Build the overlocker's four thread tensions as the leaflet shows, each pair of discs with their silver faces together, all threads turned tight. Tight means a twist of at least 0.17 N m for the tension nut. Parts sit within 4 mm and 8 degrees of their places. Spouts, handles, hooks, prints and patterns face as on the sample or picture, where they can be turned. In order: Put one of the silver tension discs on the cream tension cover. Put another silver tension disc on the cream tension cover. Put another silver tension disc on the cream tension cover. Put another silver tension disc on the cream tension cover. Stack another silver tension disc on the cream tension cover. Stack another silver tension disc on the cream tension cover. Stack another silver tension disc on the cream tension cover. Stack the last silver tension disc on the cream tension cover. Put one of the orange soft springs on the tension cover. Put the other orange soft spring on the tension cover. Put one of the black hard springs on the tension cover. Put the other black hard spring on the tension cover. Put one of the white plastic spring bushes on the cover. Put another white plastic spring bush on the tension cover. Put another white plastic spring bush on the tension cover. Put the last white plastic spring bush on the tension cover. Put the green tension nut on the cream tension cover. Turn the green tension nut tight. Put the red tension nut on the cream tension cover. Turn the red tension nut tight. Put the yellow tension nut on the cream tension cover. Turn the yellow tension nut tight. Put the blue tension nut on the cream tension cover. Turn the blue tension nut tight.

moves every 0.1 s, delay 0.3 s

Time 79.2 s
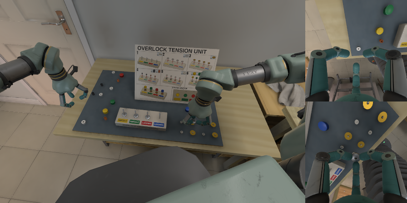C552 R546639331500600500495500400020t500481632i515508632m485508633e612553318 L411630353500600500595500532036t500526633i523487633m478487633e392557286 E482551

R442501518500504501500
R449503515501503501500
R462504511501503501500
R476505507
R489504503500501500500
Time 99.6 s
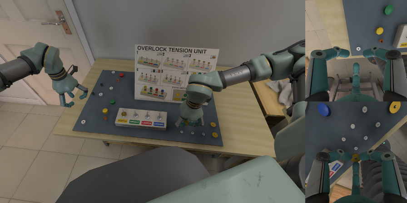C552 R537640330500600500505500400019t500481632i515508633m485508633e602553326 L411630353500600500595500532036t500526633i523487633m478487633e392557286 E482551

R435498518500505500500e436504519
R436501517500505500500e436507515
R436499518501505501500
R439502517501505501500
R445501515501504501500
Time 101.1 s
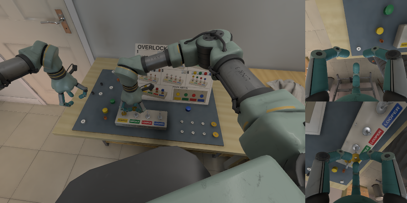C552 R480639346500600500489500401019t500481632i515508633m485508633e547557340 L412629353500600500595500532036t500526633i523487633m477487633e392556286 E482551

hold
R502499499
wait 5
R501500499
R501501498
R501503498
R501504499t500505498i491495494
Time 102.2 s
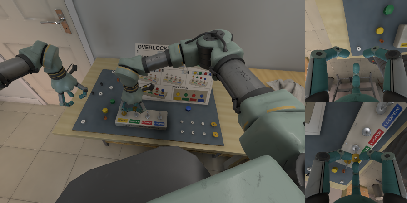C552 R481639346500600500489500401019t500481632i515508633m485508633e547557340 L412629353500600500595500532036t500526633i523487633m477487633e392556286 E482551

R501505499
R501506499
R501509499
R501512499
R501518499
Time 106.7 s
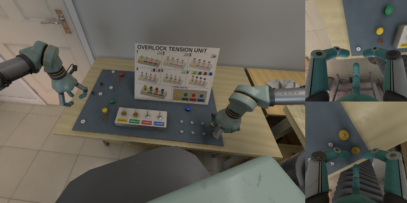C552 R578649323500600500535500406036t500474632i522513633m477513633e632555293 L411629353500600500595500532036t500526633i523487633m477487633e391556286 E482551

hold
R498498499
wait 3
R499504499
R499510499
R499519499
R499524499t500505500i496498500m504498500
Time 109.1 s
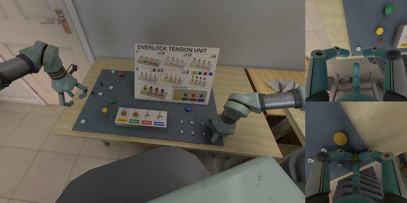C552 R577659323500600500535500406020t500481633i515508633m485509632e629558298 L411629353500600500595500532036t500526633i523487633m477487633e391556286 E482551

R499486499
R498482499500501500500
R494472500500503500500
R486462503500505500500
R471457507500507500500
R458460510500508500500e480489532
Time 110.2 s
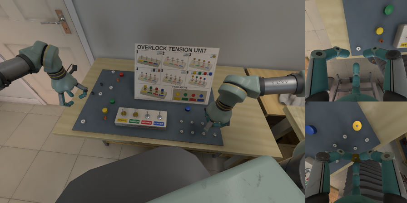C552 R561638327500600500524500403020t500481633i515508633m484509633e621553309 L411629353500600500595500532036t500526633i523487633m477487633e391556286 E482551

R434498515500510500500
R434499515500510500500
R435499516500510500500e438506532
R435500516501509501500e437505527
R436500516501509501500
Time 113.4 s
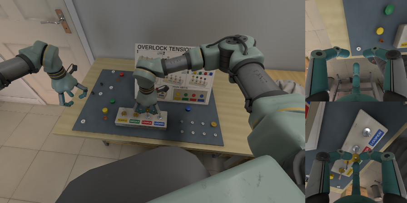C552 R496640345500600500489500401020t500481633i515508633m484509633e563561339 L412629353500600500595500532036t500526633i523487633m477487633e392556286 E482551

R501518498
R500522499t500503498i493497495m506496496
R500520499t500501500i498499499m502499499
R500514499t500499500i501500500m500501500
R500506499500500500500t500498500i502501500m498502500
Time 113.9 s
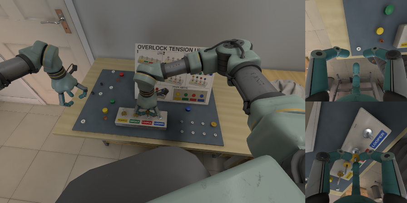C552 R496645345500600500489500401020t500481633i515508633m484509633e563564339 L412629353500600500595500532036t500526633i523487633m477487633e392556286 E482551

Rt500496500i504502500m497502500
Rt500493500i508505500m493504500
Rt500495500
hold
hold
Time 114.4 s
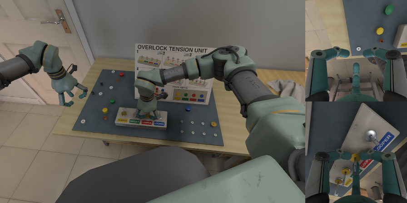C552 R496651345500600500489500401025t500478633i517509633m482510633e562568338 L412629353500600500595500532036t500526633i523487633m477487633e392556286 E482551

R501492499
R501485499
R500474499
R502468498
R516467498t500500499
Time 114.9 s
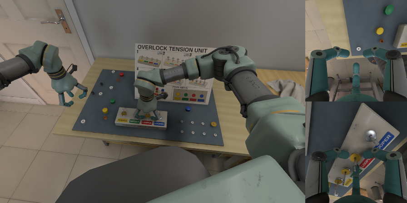C552 R496650345500600500489500401037t500474633i523513633m477513633e562566338 L411629353500600500595500532036t500526633i523487633m477487633e392556286 E482551

R533473496
R550481494
R559488493
R564494493
R564496493
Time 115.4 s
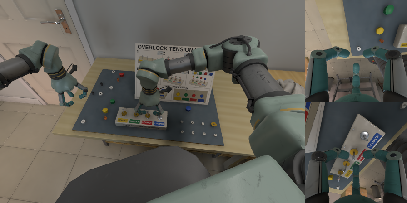C552 R503638344500600500489500401037t500474632i523513633m477513633e573558338 L412629353500600500595500532036t500526633i523487633m477487633e392556286 E482551

R564498493
R564499493e555491471
R564499492
R564499492
R564500492
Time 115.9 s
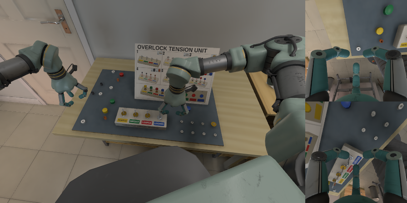C552 R527636342500600500489500401037t500474632i523513633m477513633e594556330 L411629353500600500595500532036t500526633i523487633m477487633e391556286 E482551

R564502493
R563506493
R561511493
R553519493
R543525495
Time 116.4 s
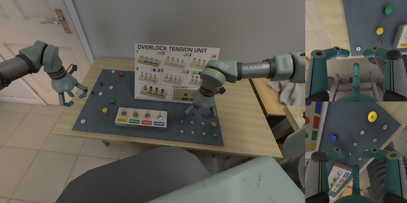C552 R559637339500600500489500401037t500474632i523513633m477513633e621553309 L411629353500600500595500532036t500526633i523487633m477487633e391556286 E482551

R527524496
R513519498
R504511498
hold
hold
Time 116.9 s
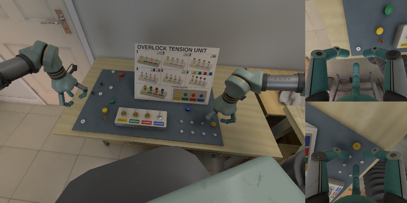C552 R578646337500600500489500401037t500474632i523513633m477513633e628555299 L411628353500600500595500532036t500526633i523487633m477487633e391556286 E482551

hold
hold
R499498499
R498498499
R497497500
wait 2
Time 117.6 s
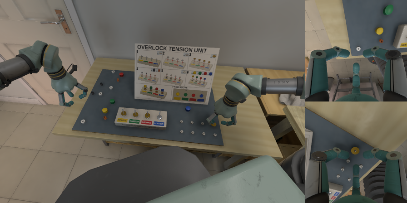C552 R579649337500600500489500401037t500474632i523513633m477513633e628556299 L411629353500600500595500532036t500526633i523487633m477487633e391556286 E482551

hold
R500504498
R499511499
R499520499
R499524499t500504500i496498499m504498499
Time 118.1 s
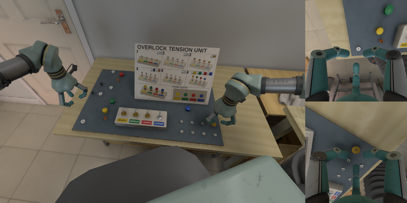C552 R579648337500600500489500401037t500474632i523513633m477513633e628556299 L411629353500600500595500532036t500526633i523487633m477487633e391556286 E482551

R500521498t500505500i495497499m505497499e491507511
R500514499m505497500e493504509
R499506499t500503500i496498500m504498500
Rt500503500i496498500m504498500
Rt500503500i496498500m504498500
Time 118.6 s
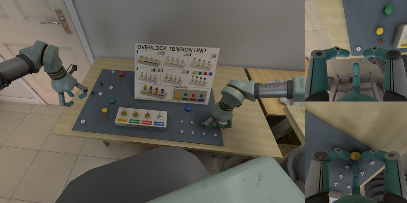C552 R579658337500600500489500401029t500478632i520511632m481511632e626559302 L411629353500600500595500532036t500526633i523487633m477487633e391557286 E482551

Rt500503500i496498500m504497500
Rt500504500i496498500m504497500
R500499499t500500499i498499499m502499499
R500499499t500502498i495498497m504497497
Rt500504496i493496494m507496494
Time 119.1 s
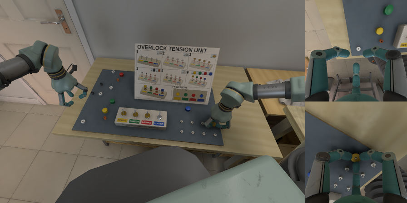C552 R578659337500600500489500401020t500481633i515509633m485509633e625559303 L411629353500600500595500532036t500526633i523487633m477487633e391556286 E482551

Rt500505497
hold
hold
R499495499
R499491499i492496495
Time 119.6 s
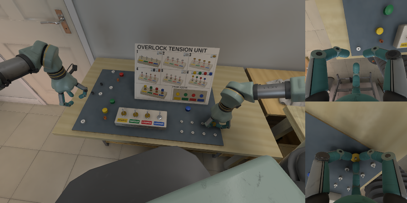C552 R579659337500600500489500401020t500481632i515508633m486508633e625559303 L411629353500600500595500532036t500526633i523487633m477487633e391556286 E482551

R499487499
R499483499
R495473499
R488464500
R474459501
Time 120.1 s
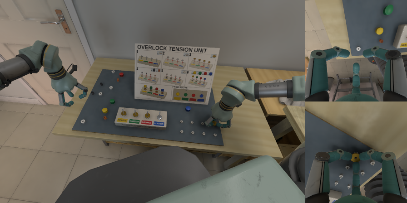C552 R578655337500600500489500401020t500481632i515508633m486508633e626558302 L411629353500600500595500532036t500526633i523487633m477487633e391556286 E482551

R461460503
R448467504
R441476505e465494542
R437485504e457496546
R436491505e452497546
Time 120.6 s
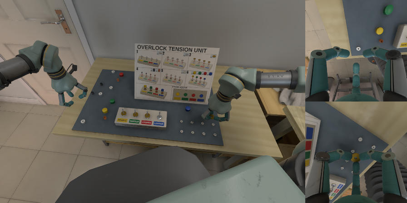C552 R569641338500600500489500401020t500481632i515508633m486508633e625555303 L411628353500600500595500532036t500526633i523487633m477487633e391556286 E482551

R436496504
R435498504
R435499504
R435500504
R440502504
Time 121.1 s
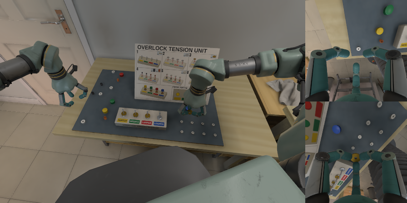C552 R539636341500600500489500401020t500481632i515508633m486508633e603554325 L411629353500600500595500532036t500526633i523487633m477487633e392556286 E482551

R446503503
R460504502
R474505501
R488503500
hold
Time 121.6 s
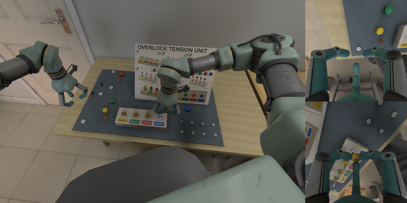C552 R515638342500600500489500401020t500481632i515508633m486508633e584557335 L411629353500600500595500532036t500526633i523487633m477487633e392556286 E482551

hold
hold
hold
hold
hold
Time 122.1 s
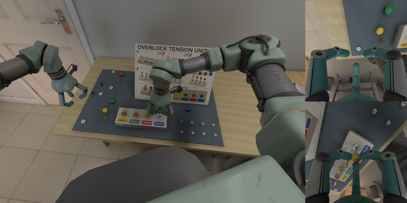C552 R510639343500600500489500401020t500481632i515508633m486508633e577559337 L411629353500600500595500532036t500526633i523487633m477487633e392556286 E482551

R501499499
R502499499
hold
hold
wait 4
R500500499
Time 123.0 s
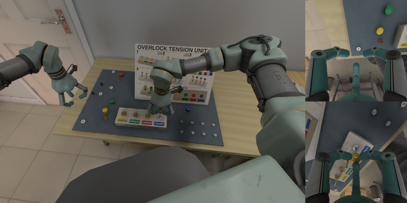C552 R511639343500600500489500401020t500481632i515508633m486508633e578559336 L411629353500600500595500532036t500526633i523487633m477487633e392556286 E482551

R500501499
R500503498
R500504498
R500505499
R500506499
R500509499
R500512499
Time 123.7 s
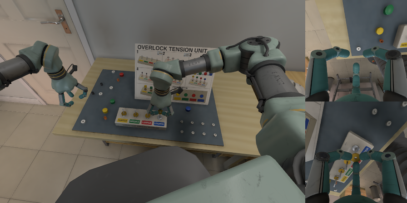C552 R511641343500600500489500401020t500481632i515508633m486508633e577560336 L411629353500600500595500532036t500526633i523487633m477487633e392556286 E482551

R500518499
R500522499t500503498i494497496m505496496
R500520499t500501500i498499499m502499499
R500514498t500499500i501500500m499500500
Rt500498500i502501500m498501500
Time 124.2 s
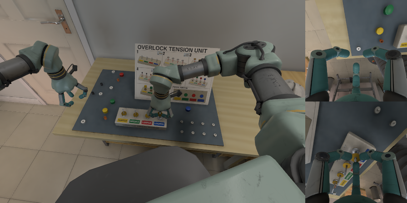C552 R511648343500600500489500401020t500481632i515508633m486508633e576564336 L411629353500600500595500532036t500526633i523487633m477487633e392556286 E482551

Rt500496500i504502500m497502500
R500499499t500494500i507504500m492505500
Ri506504500
Rm495503500
Lt500498500i499500500m501500500
